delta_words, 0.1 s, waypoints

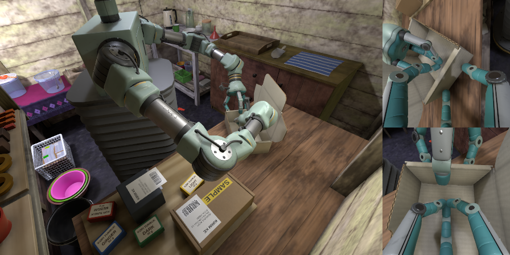R 204 587 626, -6 78 63, 91 31 -29, 1, tips 0 -8 146, 7 5 146, -7 4 147. L 194 560 693, 3 70 -72, -88 36 31, 71, tips 0 43 147, 37 -22 147, -37 -22 147. Base. Camera 1435, -4 68 73, 100 6 0

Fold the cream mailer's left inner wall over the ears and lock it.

R up 6 near 18 tipnear 3 ccw 7 tipright 3 open 5t500496501i504502500m496502500 L right 2 up 12 away 6 tipnear 4 ccw 2 open 1t500500500i500500500m500500500 B500500500
